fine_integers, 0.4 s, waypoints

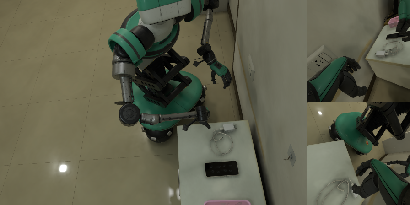R 496 -106 130, 37 18 -91, -89 35 -30, 34, tips 14 22 124, 23 71 125, 6 72 125, -10 40 66, -21 39 60. L 392 141 138, 18 -16 -97, -98 -8 -17, 57, tips 15 -10 124, 21 -83 126, 4 -83 125, -12 -84 122, -27 -85 109. Camera 946 -612 1410, -50 27 -82, 69 70 -19
49577,-10556,13025,-15840,22076,-1020,3434,1449,2227,12404,2348,7145,12517,630,7176,12515,-991,4041,6579,-2146,3928,5967,39196,14099,13784,-22666,21240,-3820,5746,1471,-1048,12449,2128,-8283,12551,425,-8306,12527,-1235,-8360,12177,-2700,-8473,10893

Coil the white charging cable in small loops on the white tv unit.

47176,-12413,18941,-13520,24801,-1291,4444,1463,1701,12403,2348,7671,12518,631,7702,12516,-994,4048,6545,-2123,3902,5927,39179,14103,13780,-22661,21237,-3817,5753,1487,-1054,12452,2150,-8222,12546,423,-8333,12528,-1242,-8410,12177,-2705,-8487,10891
